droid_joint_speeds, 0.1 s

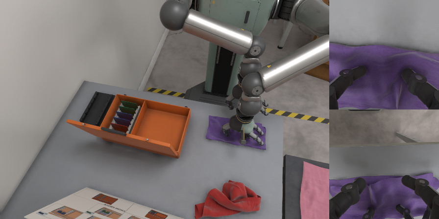R joints 113 -4 -106 95 -68 19 97, 444 112 66, 2 4 -100, -6 100 4, 50, tips 0 -35 145, 23 103 129, 0 33 146, -23 102 129. L joints 112 21 -122 94 -63 19 -104, 556 116 19, -1 -2 -100, 6 -100 2, 50, tips 0 35 145, 23 -102 129, 0 -33 146, -23 -102 129. Torso joints 589. Base. Camera 1040 26 896, -51 -23 -83, -29 95 -9

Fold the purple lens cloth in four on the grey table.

[0.00, 0.00, 0.00, -0.01, 0.00, 0.01, -0.01, 0.60, 0.000, 0.000, 0.000, 0.000, 0.000, 0.000, 0.000, 0.000, 0.000, 0.000, 0.000, 0.000, -0.04, -0.01, -0.02, -0.03, 0.02, -0.03, -0.01, 0.60, 0.000, 0.000, 0.000, 0.000, 0.000, 0.000, 0.000, 0.000, 0.000, 0.000, 0.000, 0.000, -0.001, 0.000, 0.000, 0.00]
